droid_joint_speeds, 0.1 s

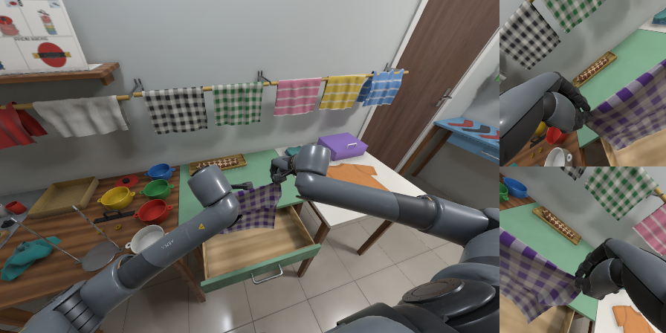R joints 12 77 -24 136 37 -66 61, 522 -252 1050, 10 1 -99, 99 1 10, 0, tips 18 43 122, 24 58 124, 6 54 123, -14 43 57. L joints 41 20 -54 116 6 -101 68, 522 -36 1048, 11 0 -99, -99 1 -11, 0, tips 17 -42 122, 24 -57 124, 6 -53 123, -14 -43 57. Torso joints 724. Base. Head -17 40. Camera 130 -25 1488, 73 -23 -64, -30 -95 0

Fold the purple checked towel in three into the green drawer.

[-0.04, 0.02, 0.03, 0.04, -0.01, 0.00, 0.02, 1.00, 0.000, 0.000, 0.000, 0.000, 0.000, 0.000, 0.000, 0.000, 0.000, 0.000, 0.000, 0.000, -0.01, 0.00, -0.01, 0.04, -0.01, -0.02, 0.01, 1.00, 0.000, 0.000, 0.000, 0.000, 0.000, 0.000, 0.000, 0.000, 0.000, 0.000, 0.000, 0.000, 0.000, 0.000, 0.000, 0.00, 0.00, 0.00]
